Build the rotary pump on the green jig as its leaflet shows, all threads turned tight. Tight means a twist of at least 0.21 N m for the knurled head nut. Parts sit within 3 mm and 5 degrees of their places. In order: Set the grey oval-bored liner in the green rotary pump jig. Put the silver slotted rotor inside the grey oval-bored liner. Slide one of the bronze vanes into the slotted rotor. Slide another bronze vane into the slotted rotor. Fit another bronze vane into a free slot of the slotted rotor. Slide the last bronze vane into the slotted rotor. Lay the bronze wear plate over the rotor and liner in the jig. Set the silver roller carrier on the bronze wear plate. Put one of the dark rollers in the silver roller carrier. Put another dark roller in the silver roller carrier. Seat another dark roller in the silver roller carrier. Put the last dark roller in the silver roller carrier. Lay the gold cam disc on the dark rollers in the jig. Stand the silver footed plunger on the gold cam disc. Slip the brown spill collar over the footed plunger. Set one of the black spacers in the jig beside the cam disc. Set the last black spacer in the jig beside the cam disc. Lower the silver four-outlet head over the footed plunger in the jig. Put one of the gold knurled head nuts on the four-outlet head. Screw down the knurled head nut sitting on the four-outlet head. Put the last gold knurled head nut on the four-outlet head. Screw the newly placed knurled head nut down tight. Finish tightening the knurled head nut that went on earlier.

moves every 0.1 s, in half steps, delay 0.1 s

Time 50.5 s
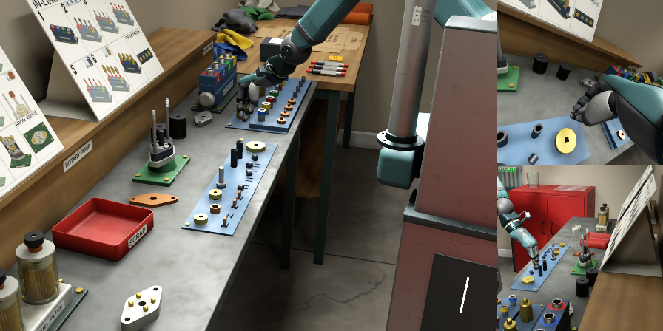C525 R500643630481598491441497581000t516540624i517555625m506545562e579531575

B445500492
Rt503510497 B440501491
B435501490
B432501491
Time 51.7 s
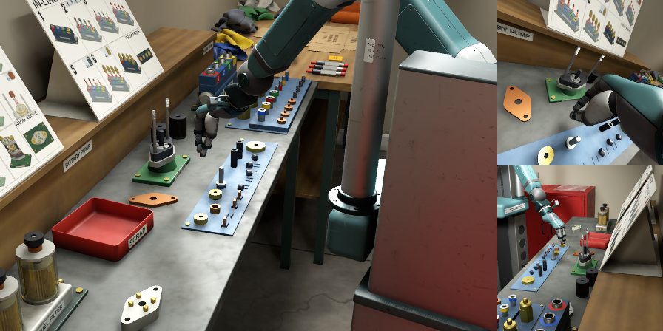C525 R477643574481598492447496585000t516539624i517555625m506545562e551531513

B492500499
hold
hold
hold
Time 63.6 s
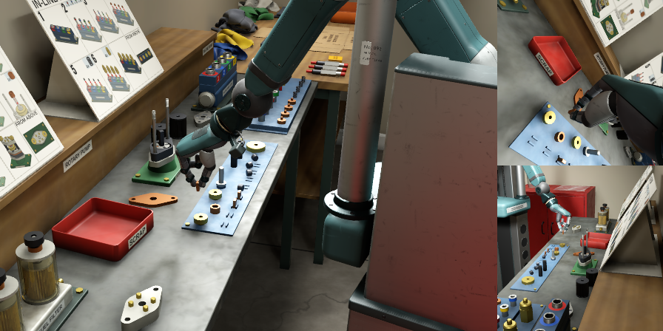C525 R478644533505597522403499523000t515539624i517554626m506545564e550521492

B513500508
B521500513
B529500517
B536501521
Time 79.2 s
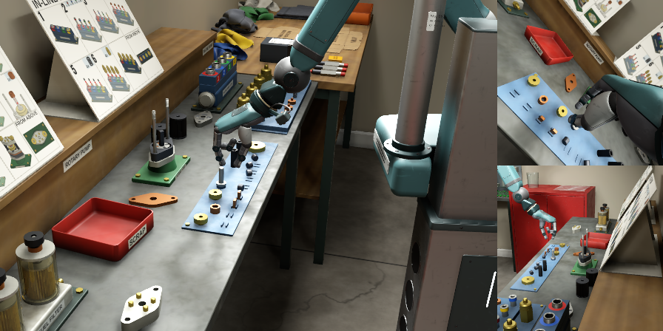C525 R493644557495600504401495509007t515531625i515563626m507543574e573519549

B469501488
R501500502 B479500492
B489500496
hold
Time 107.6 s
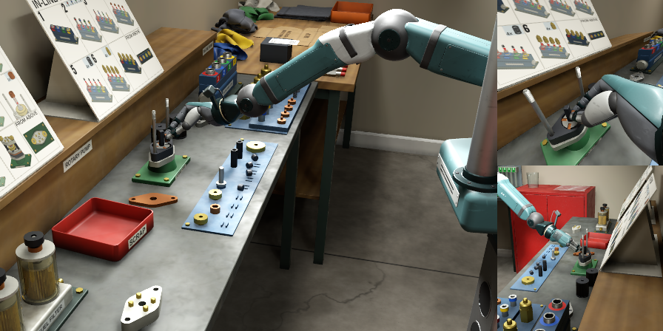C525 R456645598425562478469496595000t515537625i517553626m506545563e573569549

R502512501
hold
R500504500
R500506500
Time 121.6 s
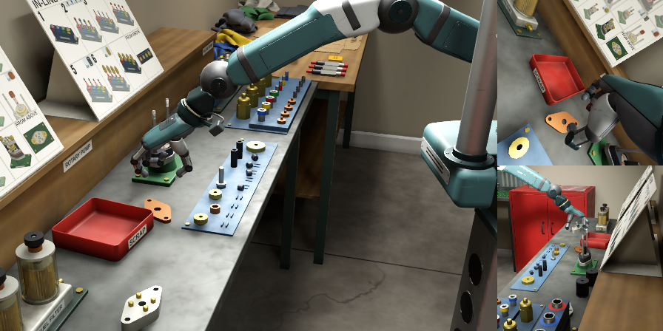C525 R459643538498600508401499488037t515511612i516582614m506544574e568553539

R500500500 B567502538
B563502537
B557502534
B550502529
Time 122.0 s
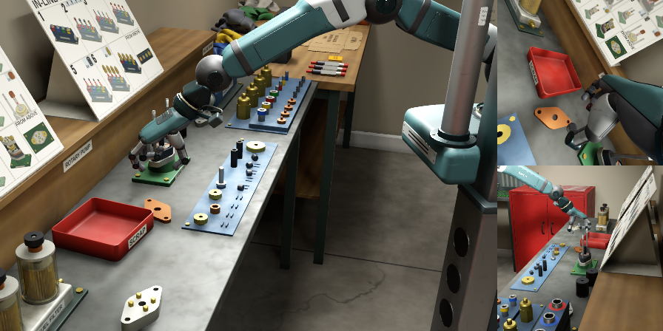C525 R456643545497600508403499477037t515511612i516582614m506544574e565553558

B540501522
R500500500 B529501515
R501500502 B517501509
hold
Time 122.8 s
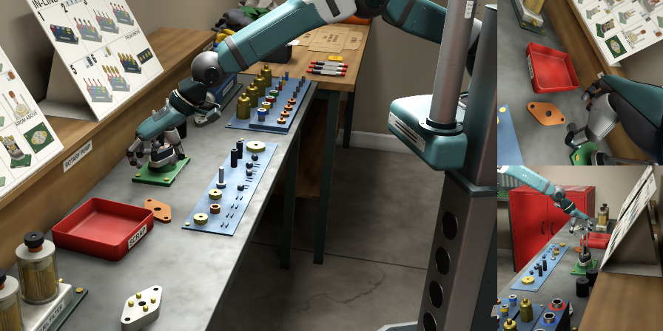C525 R454643549497600508404499471037t515511612i516582614m506544574e561553571

R501514496502496501500 B500500500
R502530491507490502500
R501550489509486504500
R501562487511482503500
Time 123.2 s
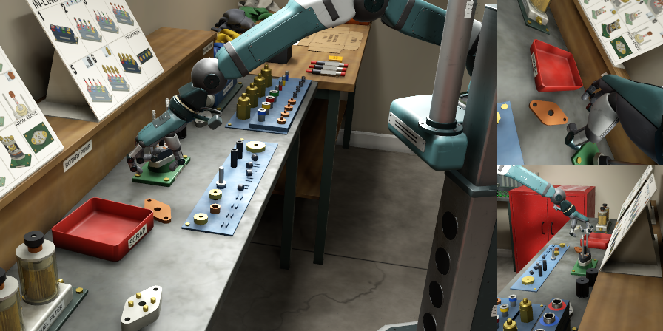C525 R454648548495599511406499467037t515511612i516582614m506544574e560555571

R501564487511482503500
R502558487511484503500
R501544489507488504500
R502532493505490503500
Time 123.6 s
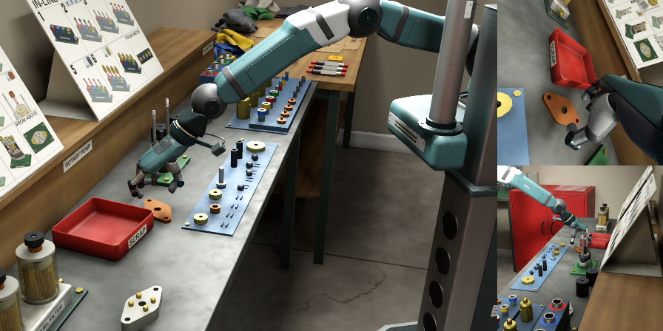C525 R454660546491598518410500456037t515511612i516582614m506544574e558563569

R501516496
hold
R502500499500500500500
hold
R500500500
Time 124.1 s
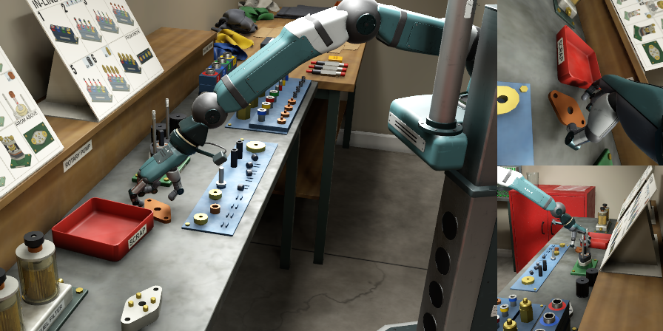C525 R454663545490598519412500453037t515511612i516582614m506544574e557565568

R500508500
R500518500
R500518500
R500514500
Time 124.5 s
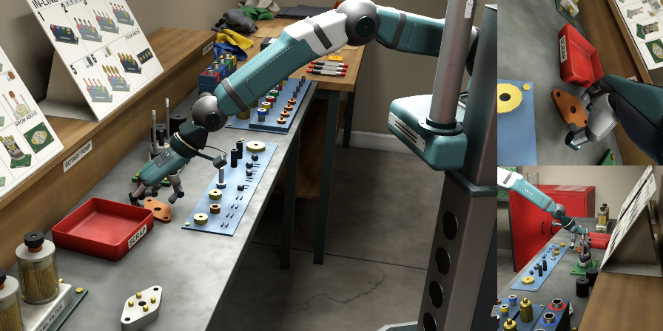C525 R454666545490598519412500453037t515511612i516582614m506544574e557567568

R500510500
R500508500
R500506500
hold
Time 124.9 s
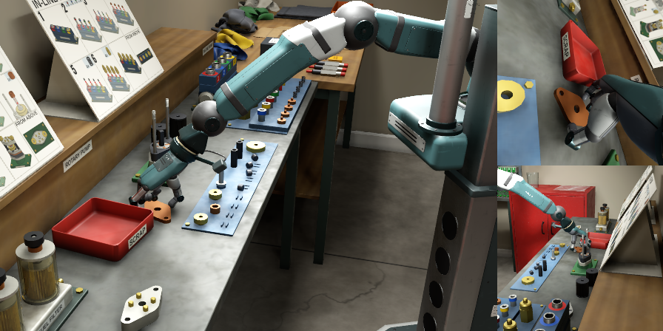C525 R454668545490598519412500453036t515511612i516582614m506544574e556569568

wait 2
R502500499t501504495i501495494
Rt501505494
R500498500t500503497i500496496
Rt500502502i500498502m500500499
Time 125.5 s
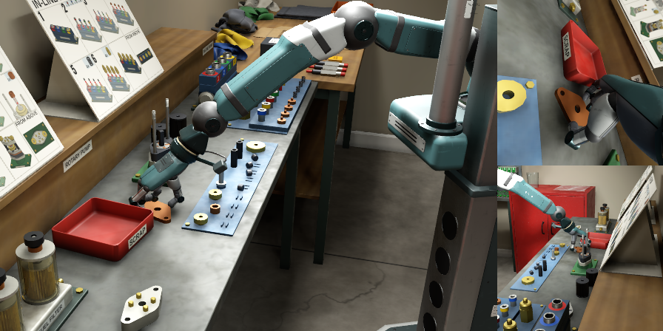C525 R454668545490598519412500453032t516514609i516579609m506544574e556569568

Rm500500498
Rt500504499i500497498m500500497
hold
hold
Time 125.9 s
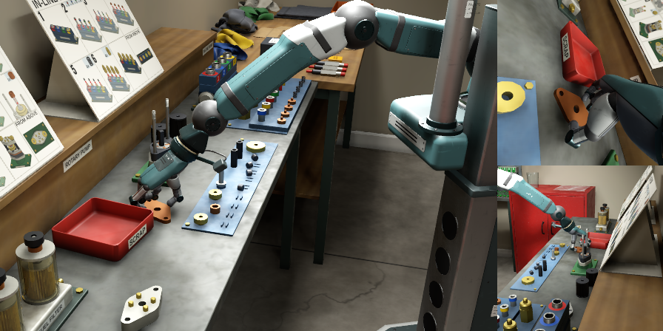C525 R454668545490598519412500453030t515515610i516577610m506544572e556569568

Ri501496499m500500499
Rt501505499i501495499m500500499
Rm500500499
hold
Rt501507499i501493498m500500498
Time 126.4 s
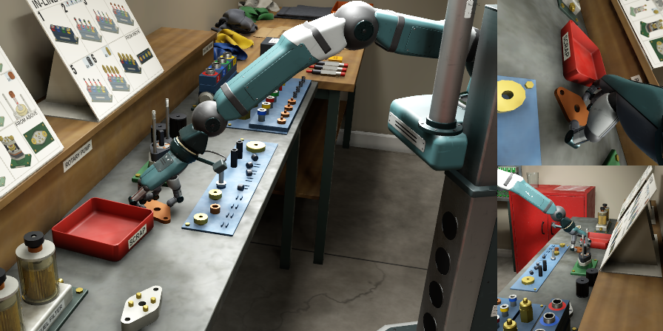C525 R454668545490598519412500453030t516516608i516578608m506544570e556569568

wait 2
Rt500509498i501492497m500500499
hold
Rt500510498i501490497m500500499
R500498500
Rt501511498i502489497m500500499
hold
Rt501512497i502488496m500501498
hold
Rt501514497i502487496
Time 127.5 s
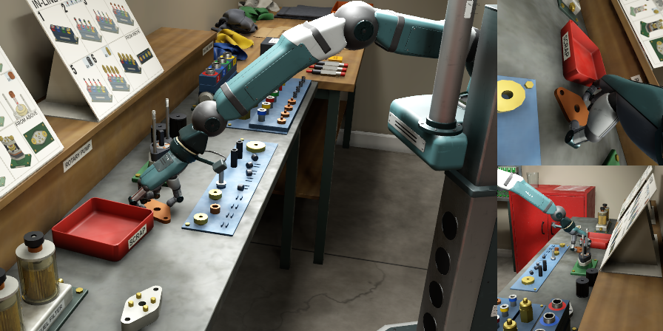C525 R454668545490598519412500453030t516516608i516578608m506544566e556569568

hold
Rt501515496i502486495m500500499
hold
Rt501516496i502484495m500500499
hold
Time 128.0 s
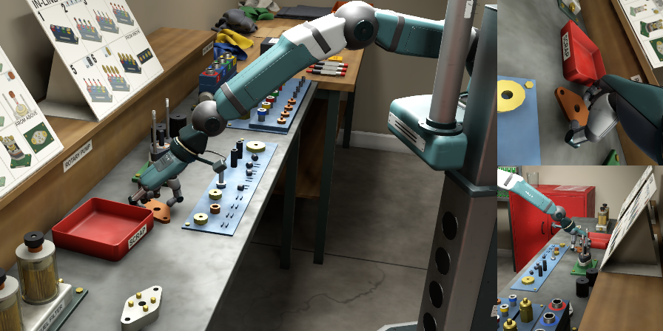C525 R454668545490598519412500453030t516516608i516578608m506545565e556569568

Rt501517495i503483494m500500499
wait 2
R500496500
R500494500
R500490500
R502478499
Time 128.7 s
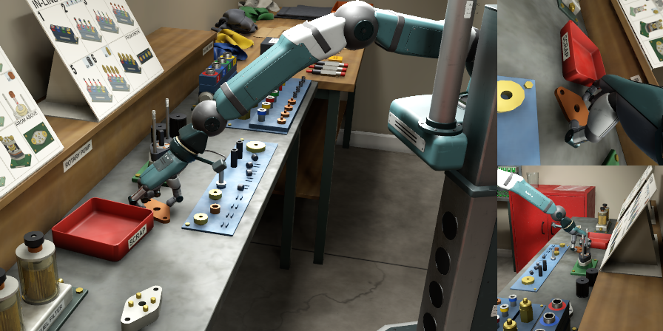C525 R454668545490598519412500453030t516516609i516578608m506545564e556569568

R502462499
R502440499
R502424499
R502412499
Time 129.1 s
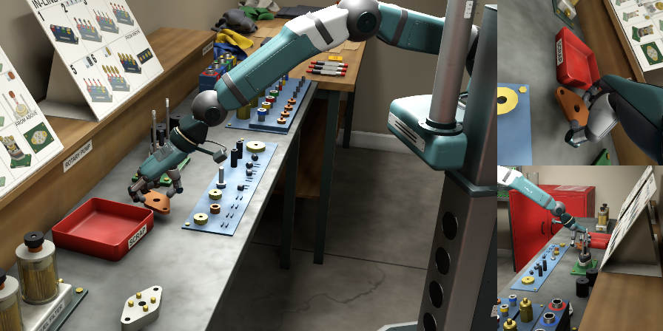C525 R454660545490598519412500453030t516516609i516578608m506545564e558563568

R502402499
R506398500
R511398501
R520404503
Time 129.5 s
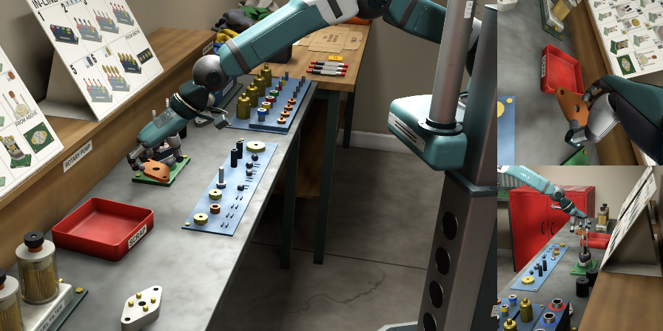C525 R454641545490598519412500453030t516516609i516578608m506545564e562552569

R526412505
R531426506
R531440506
R526456505
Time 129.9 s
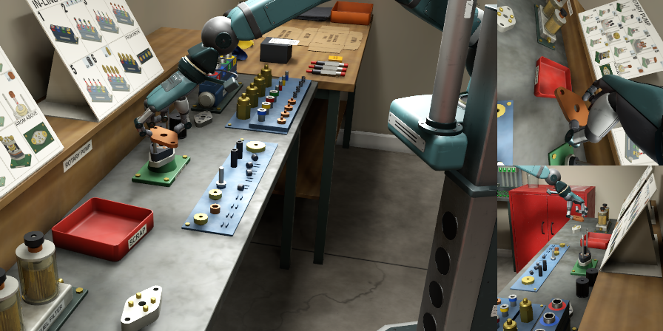C525 R459624546490598519412500453030t516516609i516578608m506545564e569539570

R520468503
R511484501
hold
R500498500
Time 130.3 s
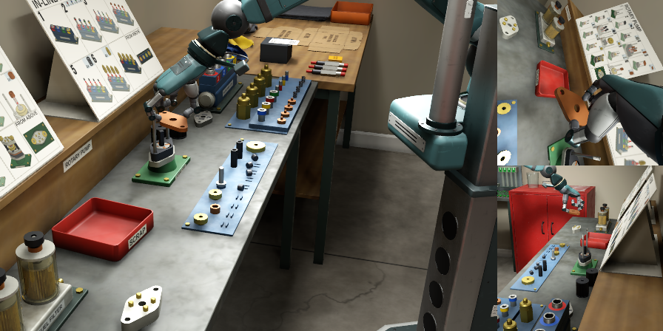C525 R464616547490598519412500453030t516516609i516578608m506545564e574533571

hold
B500500499
B500500493
B500500482
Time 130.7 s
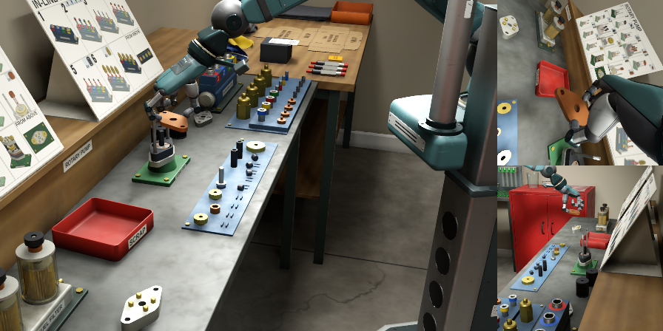C525 R463616547490598519412500453030t516516609i516578608m506545564e574533571

B500500469
R501498502 B500500457
R501498502 B500500446
B500500436
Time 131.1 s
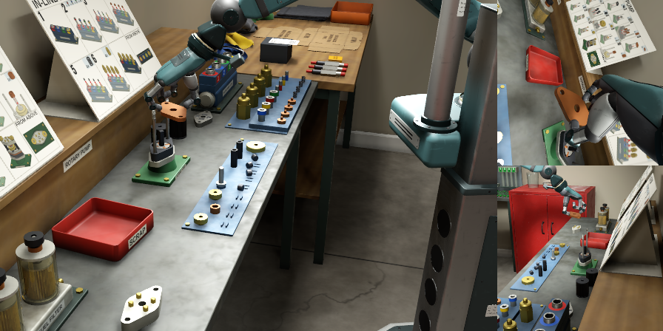C525 R462616565492598520408500462030t516516609i516578608m506545564e574534577

R502498501 B500500429
R502498501 B500500424
B500500422
B500500421
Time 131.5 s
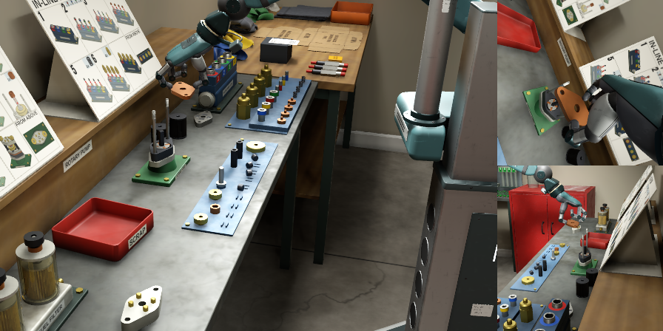C525 R465616603496598521402500482030t516516609i516578608m506545564e577533590

B500500422
B500500426
Rt500517495m500501499 B500500433
B500500441
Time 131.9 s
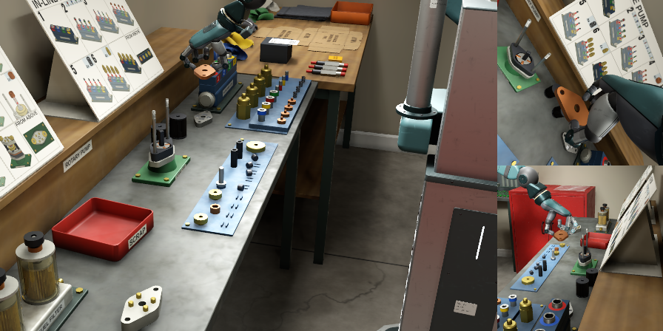C525 R477616641501598522400500505030t516516609i516578608m506545564e583533604

B500500451
B500500461
R499496498 B500500474
B500500487
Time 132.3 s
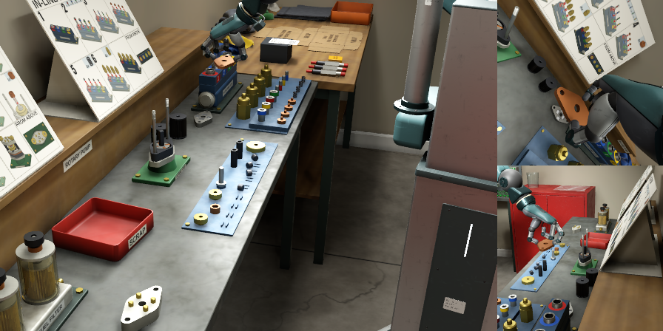C525 R487616661504598521401500517031t515516609i516578608m506546563e589533612

R499498496 B497500497
B489500499
B478500498
B467500496
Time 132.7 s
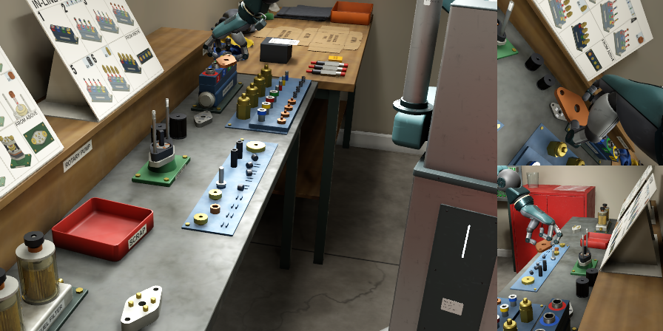C525 R488616662504598521402500520031t515516609i516578608m506546563e589533612

B457500494
B449500492
B442501491
B437501490
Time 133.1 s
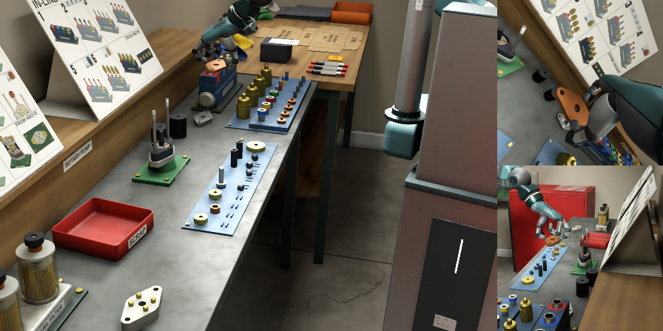C525 R481616648505598521402500521031t515516609i516578608m506546563e582533597

B433501491
B430500492
B430501491
B432501490
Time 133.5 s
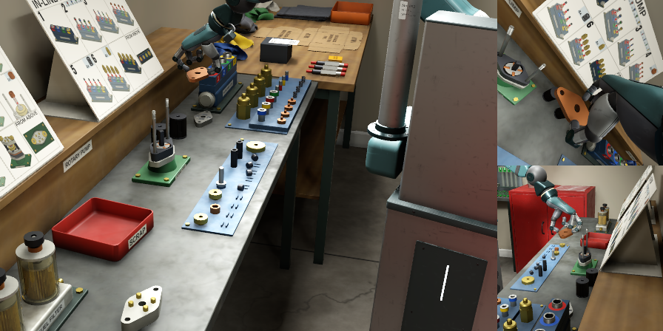C525 R469616627505598521403500524031t515516609i516578608m506546563e569533575

B435501490
B440500493
B446500493
B454500493
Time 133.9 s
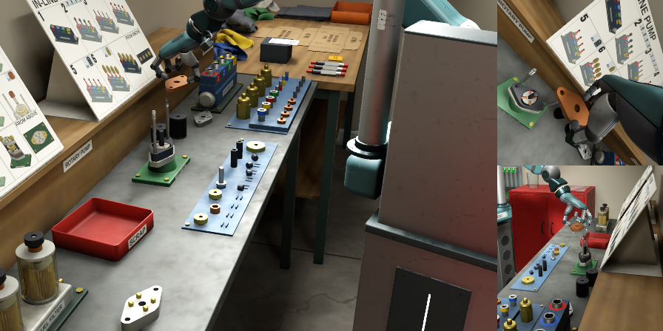C525 R459616608506598521404500526031t515516609i516578608m506546563e557533552

B463500493
B474500496
B484500498
hold
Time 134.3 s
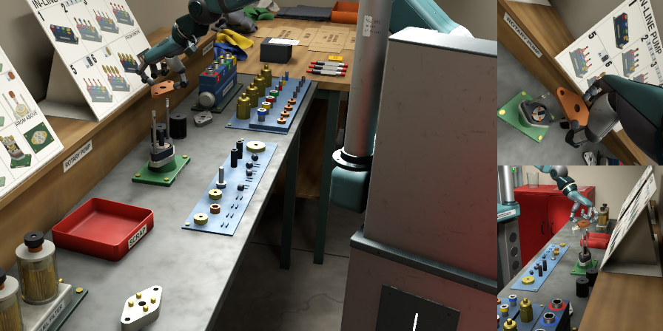C525 R453616598506598521404500528031t515516609i516578608m506546563e549533539

hold
hold
hold
hold
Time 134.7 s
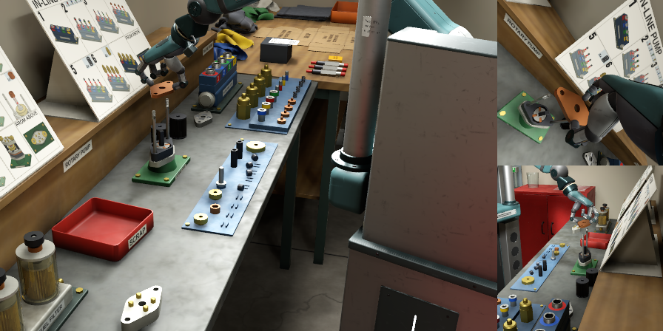C525 R453616598506598521404500528031t515516609i516578608m506546563e548533538

hold
hold
R497510497
R495522495498502501500
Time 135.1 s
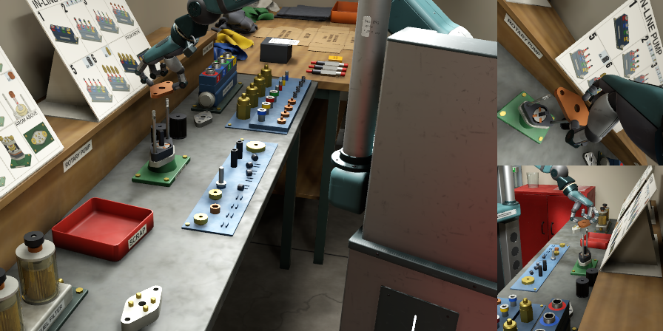C525 R453616598506598521404500528031t515516609i516578608m506546563e548533538

R495528497
R498526499
R499514498
hold
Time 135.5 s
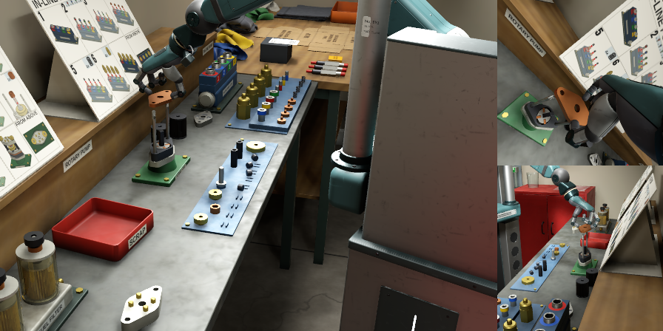C525 R452622597506598520404500529031t515516609i516578608m506546563e547536539

hold
R502504499
R502508499
R500508500
R499506498
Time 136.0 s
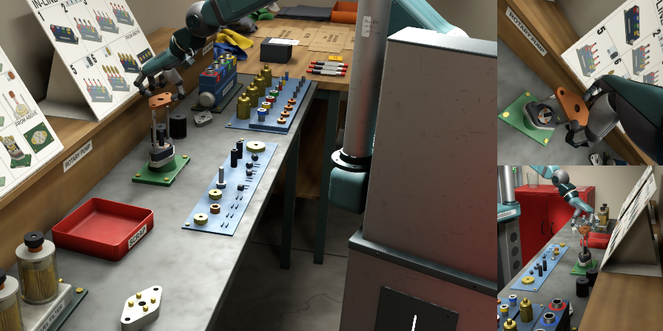C525 R452623597506598520404500529031t515516609i516578608m506546563e546536539

R501506498
R501506498
R500506500
R500506500
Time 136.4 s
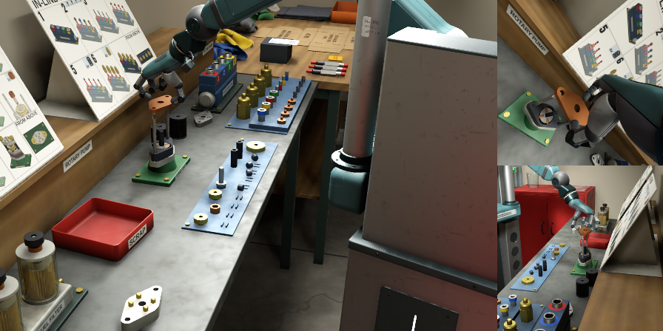C525 R452625597506598520404500529031t515516609i516578608m506546563e546537539

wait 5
R499498498
hold
hold
hold
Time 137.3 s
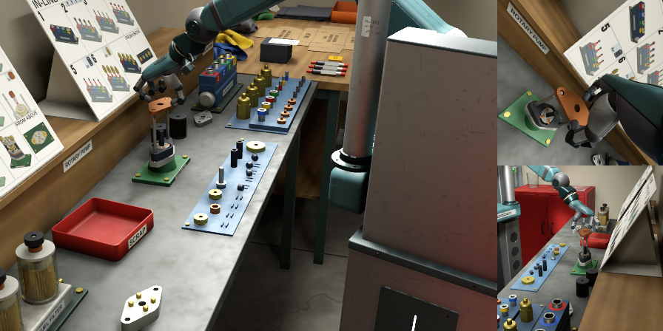C525 R452626597506598520404500529031t515516609i516578608m506546563e546537539

R501516498
R501538498
R500560500
R500570500
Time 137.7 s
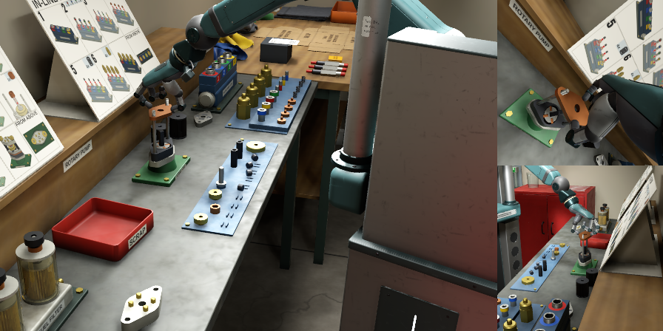C525 R452631597506598520404500529031t515516609i516578608m506546563e545539540

R500572500
R501566498
R501552498
R501536498
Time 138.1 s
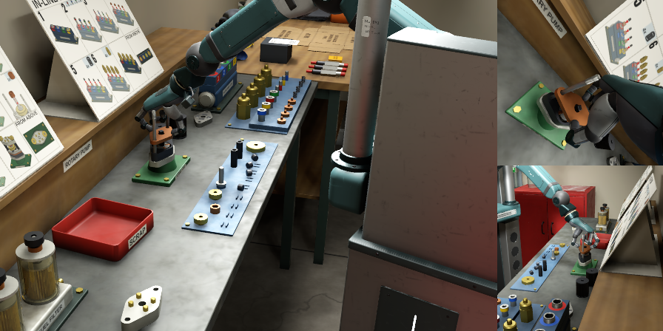C525 R452645597506598520404500529031t515516609i516578608m506546563e541546542

R500516500
hold
hold
Rt501513496i502487496
Rt500505499i500495499
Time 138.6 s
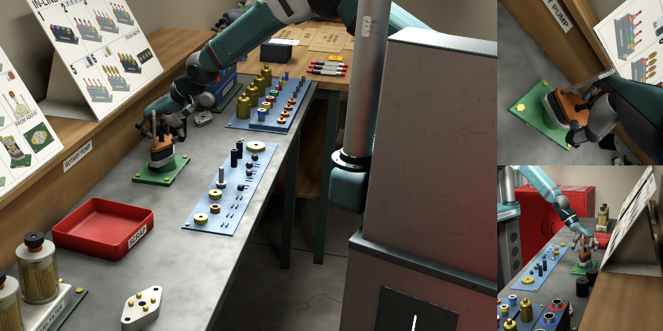C525 R452650597506598520404500529031t515516609i516578608m506546562e540548543

Rt500499502i500501502
Rt499496505i499503505
Rt499495507i500506508
Rt500495506i500504507m500498504
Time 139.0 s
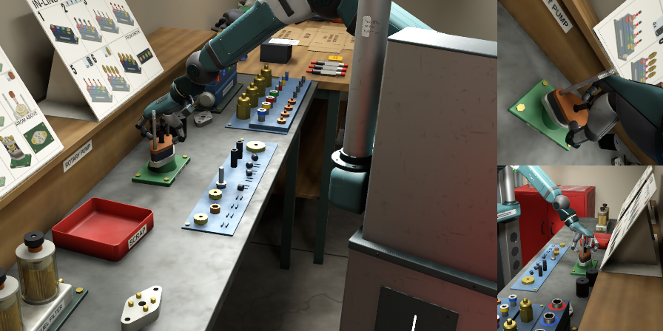C525 R452650597506598520404500529034t515514612i515581612m506546562e540548543

Ri500503504m500496507
Rt501498501m500499508
Rt501498501m500500508
R500494500m500500508
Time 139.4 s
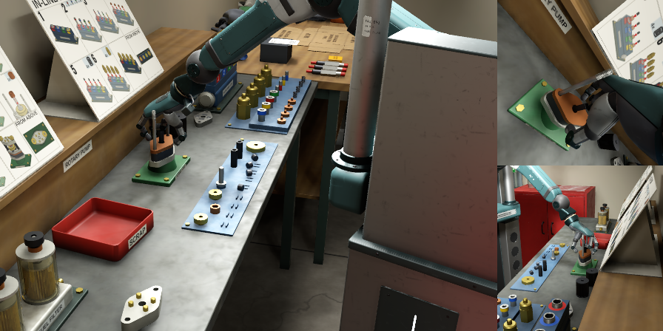C525 R452649597506598520404500529039t515510617i515585618m506543568e540548543

R500484500t500499500m500502510
R500472500m500502509
R502468499m500501502
R502476499m500500497
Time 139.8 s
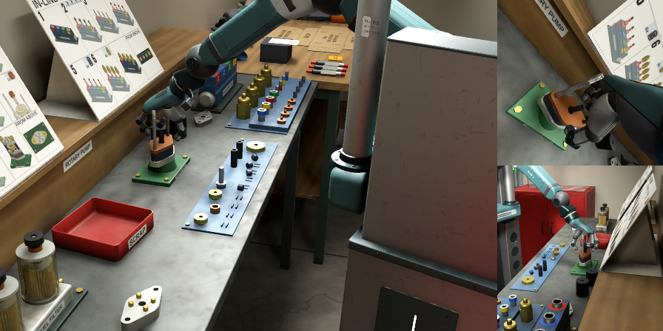C525 R452645597506598520404500529041t515509617i515585618m506544579e541546542

hold
Rm500499497
hold
Rm500500499
Rt500498502i500503503m500500504
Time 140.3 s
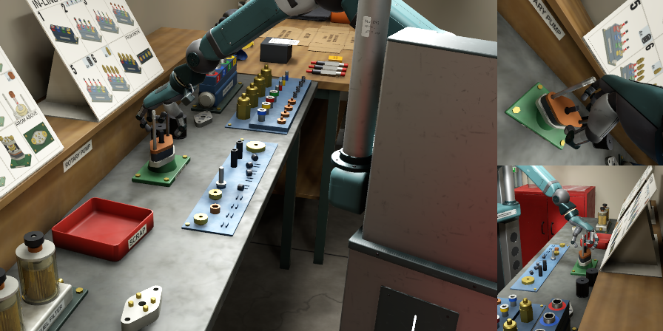C525 R452643597506598520404500529041t515508617i515585618m506543574e541545542

Rt502492505i502510506m499503520
Rt497485506i504514506m498525542
Rt499484504i505515503m498549543
Rt498488501i504508501m499557527
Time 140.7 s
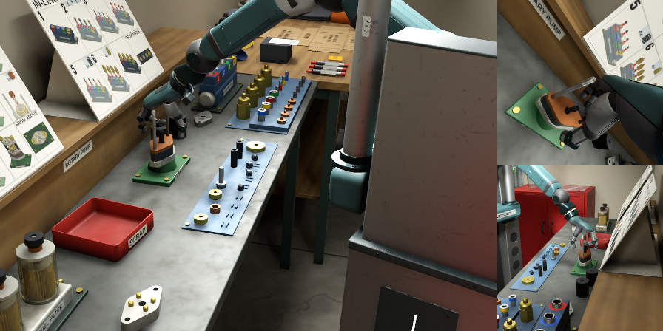C525 R452643597506598520404500529065t515497623i518598624m505556609e541545542

Rt502495500i502503500m500533509
Rt501498500i501502500m500519501
hold
Rm500505499
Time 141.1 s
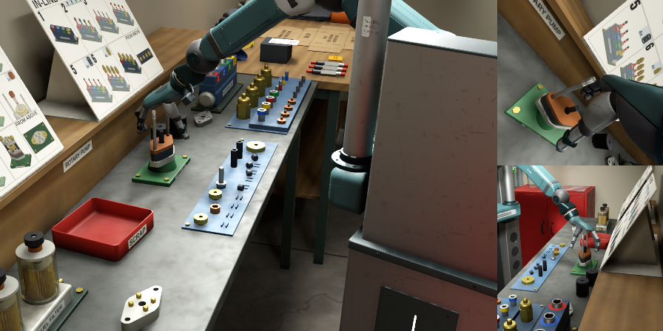C525 R452643597506598520404500529096t515488623i521605624m504604626e541545542

R500496500t500508501i500487501m500492499
R500484500t500511501i500484501m500488499
R498468501498502501500t500515501i500487500m500488500
R499454502498504501500t500507500i500496500m500495500
